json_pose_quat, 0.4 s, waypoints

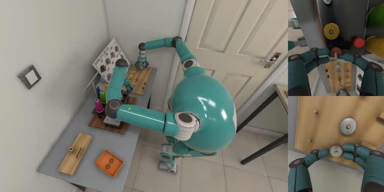R 520 -500 16, 0 -1 -100, 87 49 0, 30, tips 0 -24 129, 12 23 131, -12 23 131. L 501 -21 161, 1 0 -100, 99 -12 1, 30, tips 0 24 129, 12 -23 130, -12 -23 130. Base. Camera 179 618 918, 17 -64 -75, -95 -30 4
{"right": {"position": [0.520, -0.500, 0.016], "rotation": [0.004, 0.506, 0.863, -0.004], "gripper": 0.030, "thumb": [0.000, -0.024, 0.129], "index": [0.012, 0.023, 0.131], "middle": [-0.012, 0.023, 0.131]}, "left": {"position": [0.501, -0.021, 0.161], "rotation": [0.004, 0.749, 0.663, 0.002], "gripper": 0.030, "thumb": [0.000, 0.024, 0.129], "index": [0.012, -0.023, 0.130], "middle": [-0.012, -0.023, 0.130]}, "base": [0.000, 0.000, 0.000]}

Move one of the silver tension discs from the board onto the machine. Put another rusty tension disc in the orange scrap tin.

{"right": {"position": [0.519, -0.500, 0.016], "rotation": [0.004, 0.500, 0.866, -0.004], "gripper": 0.029}, "left": {"position": [0.501, -0.021, 0.153], "rotation": [0.003, 0.753, 0.658, 0.002], "index": [0.012, -0.023, 0.131], "middle": [-0.012, -0.023, 0.131]}}
